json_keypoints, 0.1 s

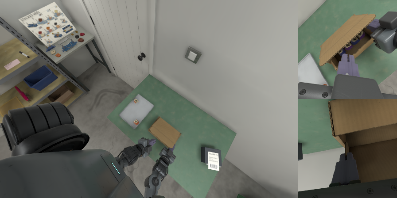R 328 -80 114, 85 11 -51, -12 99 1, 2. L 234 39 213, 67 -14 -73, -59 -69 -41, 2. Base. Camera 199 43 986, 26 29 -92, 73 -68 0
{"right": {"points": [225.3, -93.3, 175.0, 328.9, -90.7, 113.5, 326.2, -68.9, 113.8]}, "left": {"points": [153.3, 56.8, 300.1, 227.4, 31.8, 208.4, 240.4, 47.0, 217.5]}, "base": [0.0, 0.0, 0.000]}

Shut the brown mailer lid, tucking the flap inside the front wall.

{"right": {"points": [225.2, -93.4, 174.6, 328.8, -89.8, 113.4, 326.3, -69.7, 113.7]}, "left": {"points": [168.0, 47.5, 309.4, 232.7, 21.4, 210.9, 250.8, 36.2, 222.3]}, "base": [-0.2, 0.2, 0.000]}
